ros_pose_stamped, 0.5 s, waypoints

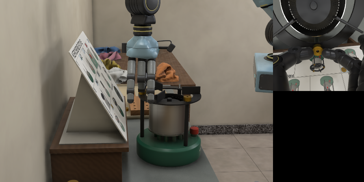R 532 471 1026, -1 6 -100, -20 98 6, 15, tips 0 -22 157, 30 95 176, 0 17 160, -30 95 176. Base. Camera 241 1598 1369, 25 -92 -29, -96 -27 0
pose: {position: {x: 0.5319, y: 0.4715, z: 1.0257}, orientation: {x: 0.099, y: -0.995, z: -0.029, w: 0.004}}
gripper: {position: 0.0155}
thumb: {thumb_x: 0.0000, thumb_y: -0.0221, thumb_z: 0.1573}
index: {index_x: 0.0303, index_y: 0.0951, index_z: 0.1762}
middle: {middle_x: 0.0000, middle_y: 0.0167, middle_z: 0.1602}
ring: {ring_x: -0.0303, ring_y: 0.0951, ring_z: 0.1763}
base: {forward: 0.0000, left: 0.0000, turn_left: 0.000}

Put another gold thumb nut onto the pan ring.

pose: {position: {x: 0.5318, y: 0.4712, z: 1.0259}, orientation: {x: 0.099, y: -0.995, z: -0.029, w: 0.004}}
gripper: {position: 0.0299}
thumb: {thumb_x: 0.0000, thumb_y: -0.0304, thumb_z: 0.1575}
index: {index_x: 0.0303, index_y: 0.1051, index_z: 0.1712}
middle: {middle_x: 0.0000, middle_y: 0.0259, middle_z: 0.1604}
ring: {ring_x: -0.0303, ring_y: 0.1051, ring_z: 0.1713}
base: {forward: 0.0002, left: 0.0000, turn_left: -0.001}
